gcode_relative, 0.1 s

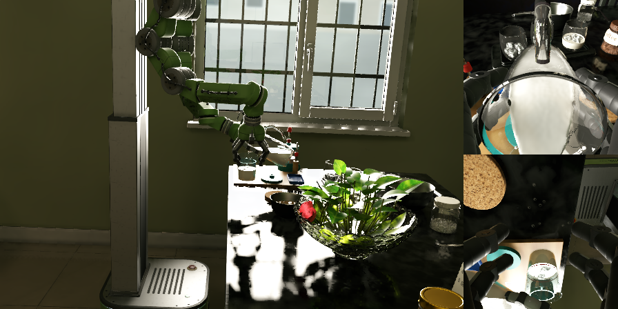R 368 -289 896, 0 27 -96, -100 0 0, 63, tips 18 -39 146, 18 39 147, -18 39 146, -18 -39 147. L 432 -140 917, 89 -26 -36, -28 -96 0, 65, tips 20 42 146, 18 -39 146, -18 -40 146, -18 43 146. Base. Camera 283 -2035 1354, 1 97 -24, 100 0 4

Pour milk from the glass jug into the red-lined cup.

T1 G91 G1 X0.0 Y0.0 Z0.0 A0.0 B0.0 C0.0 S63.1
T2 G91 G1 X0.1 Y0.4 Z0.4 A-0.1 B-0.3 C0.0 S50.3
